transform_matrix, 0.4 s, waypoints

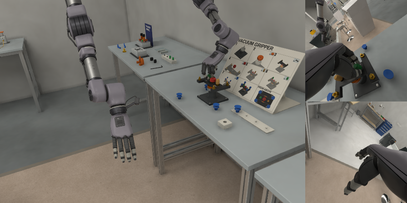R 615 -96 43, 0 0 -100, 100 0 0, 96, tips 15 -12 123, 26 105 124, 5 106 125, -16 106 122, -40 102 103. L 241 406 119, -2 -1 -100, -18 98 -1, 14, tips 15 -32 124, 22 -62 125, 5 -60 125, -12 -43 56, -28 -40 51. Base. Camera 1408 -143 640, -87 17 -46, 23 97 -8
right matrix: 0.000 1.000 0.000 0.615 1.000 0.000 -0.001 -0.096 -0.001 0.000 -1.000 0.043; gripper: 0.096; thumb: 0.015 -0.012 0.123; index: 0.026 0.105 0.124; middle: 0.005 0.106 0.125; ring: -0.016 0.106 0.122; little: -0.040 0.102 0.103
left matrix: -0.984 -0.175 -0.022 0.241 -0.175 0.985 -0.012 0.406 0.023 -0.008 -1.000 0.119; gripper: 0.014; thumb: 0.015 -0.032 0.124; index: 0.022 -0.062 0.125; middle: 0.005 -0.060 0.125; ring: -0.012 -0.043 0.056; little: -0.028 -0.040 0.051
base: 0.000 0.000 0.000

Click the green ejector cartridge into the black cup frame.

left matrix: -0.984 -0.175 -0.022 0.240 -0.175 0.985 -0.011 0.407 0.023 -0.007 -1.000 0.114; gripper: 0.000; thumb: 0.016 -0.048 0.119; index: 0.021 -0.053 0.122; middle: 0.005 -0.053 0.122
